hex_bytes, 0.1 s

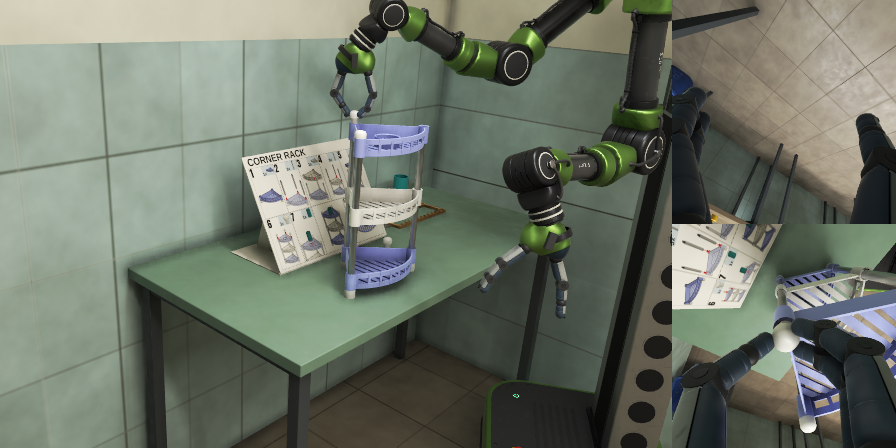R 57 259 1509, 4 100 -1, 100 -4 -7, 14, tips 0 -17 145, 12 15 146, -12 15 146. L 374 513 1078, -27 95 -19, 96 25 -14, 126, tips 0 75 145, 12 -74 147, -12 -74 147. Base. Camera 660, 2 34 94, 100 -5 0

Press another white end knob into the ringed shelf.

7F780581D800800800FF8800800800800800800800800800800800800800800800000800800800800800800800800800800800800
